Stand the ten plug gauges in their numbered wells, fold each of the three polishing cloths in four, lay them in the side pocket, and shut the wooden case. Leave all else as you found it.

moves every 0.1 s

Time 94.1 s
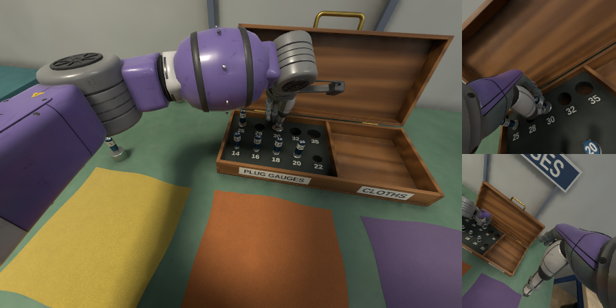C550 R595495285500600500513500599096t515488623i521606624m504606625r487607622e610488201 L528581348501600501486502401005t516463624i522439625m504447625r487448622e450536304 E509549

L500505500
L500500500
hold
hold
hold
hold
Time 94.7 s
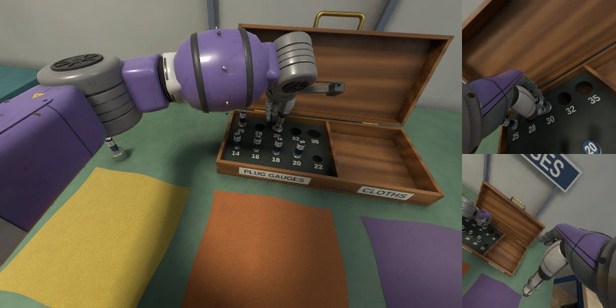C550 R595495285500600500513500599096t515488623i521606624m504606625r487607622e610488201 L528581348501600501486502401005t516463624i522439625m504447625r487448622e450536304 E509549

hold
Lt503488496i498512496m500501500
Lt501496499i499503499m500501500
Lt500501500i500499500m500499500r500499500
Lt500501500i501499500m500498500r500498500
Lt500502500i501498500m500497500r500497500
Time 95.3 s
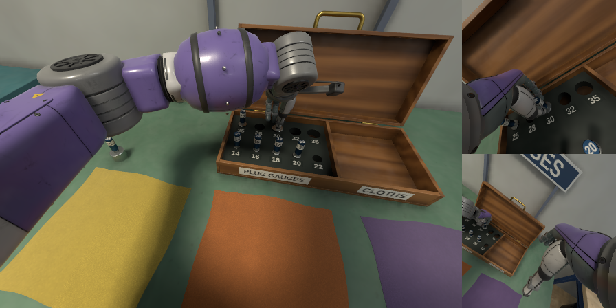C550 R595495285500600500513500599096t515488623i521606624m504606625r487607622e610488201 L528581348501600501486502401009t516465625i523437626m504445625r487447622e450536304 E509549

Lt500502500i500498500m500497500r500497500
Lt500506500i500494500m500492500r500492500
Lt499512500i499490500m500488500r500484500
Lt499514500i499487500m500487500r500481500
Li499492500m500487501
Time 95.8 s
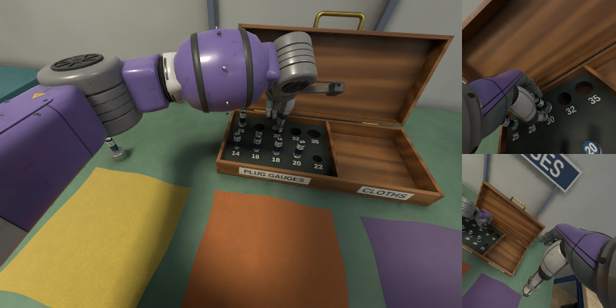C550 R595495285500600500513500599096t515488623i521606624m504606625r487607622e610488201 L528581348501600501486502401036t515479625i522425626m504431625r487428622e450536304 E509549

Li499498500
hold
hold
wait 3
L500495500
L500489500
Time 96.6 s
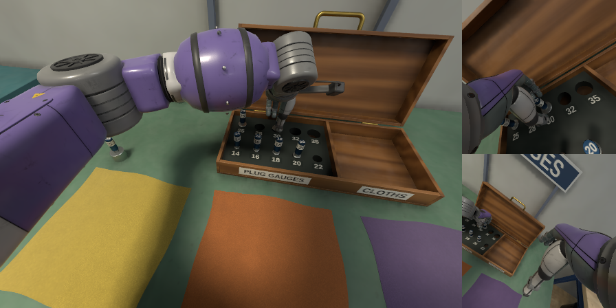C550 R595495285500600500513500599096t515488623i521606624m504606625r487607622e610488201 L528580348501600501486502401042t515482625i521425626m504425626r487424622e450536304 E509549

L500482500
L498476500
L490473501500499500500
L479475502500497500500
L467484503500496500500e472490499
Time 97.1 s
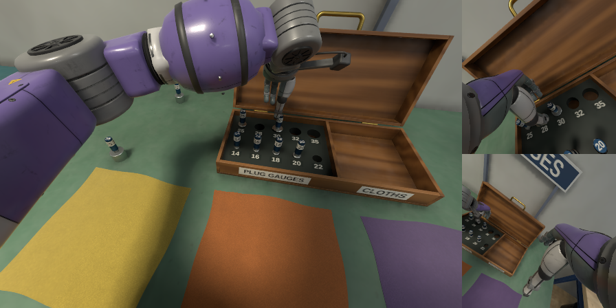C550 R595495285500600500513500599096t515488623i521606624m504606625r487607622e610488201 L524568348501600502488502401042t515482625i521425626m504425626r487424622e447530305 E509549

L458494504500496501500
L455500504499495501500
L454501504499495500500
L455500504499495500500
L456500503499495501500e464498490
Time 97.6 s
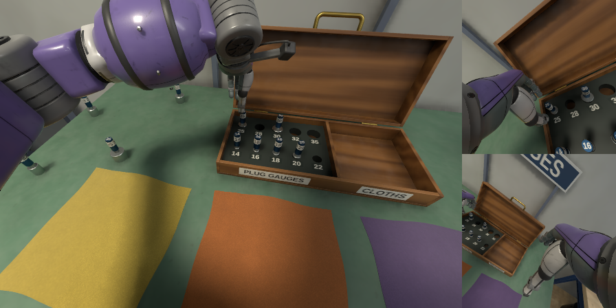C550 R595496285500600500513500599096t515488623i521606624m504606625r487607622e611488201 L500567350501600501497501400042t515482625i521425626m504425626r487424622e427531301 E509549

L455500504500495501500
L455499505500495500500
L456500506499496500500
L456500508499496501500
L455500509e470498483
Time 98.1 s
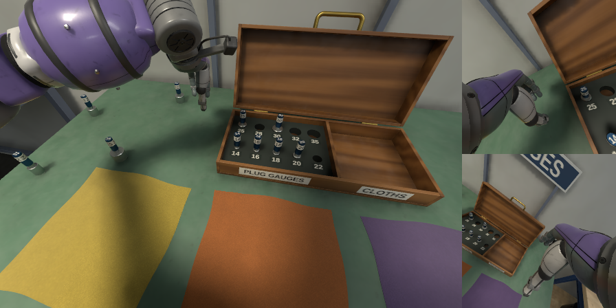C550 R595495285500600500513500599096t515488623i521606624m504606625r487607622e611488201 L476567353500600501505501400042t515482625i521425626m504425626r487424622e410531294 E509549

L456500510500498500500e471498482
L456500510500497500500e475499483
L455500511500497500500e476500482
L456500511500498500500
L455500511500498500500
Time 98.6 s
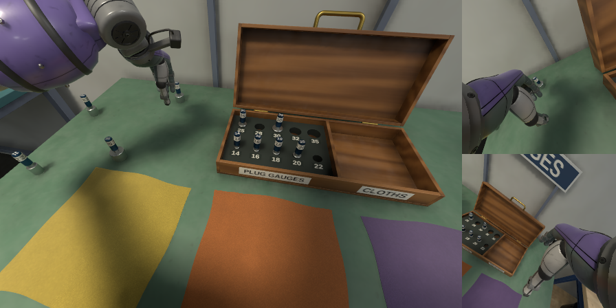C550 R595495285500600500513500599096t515488623i521606624m504606625r487607622e610487201 L452567358500600501510501400042t515482625i521425626m504425626r487424622e397530284 E509549

L457500510500498500500
L455500510500497501500
L456500510500497501500
L456500510500498500500e489497488
L457500510500498500500e489496487
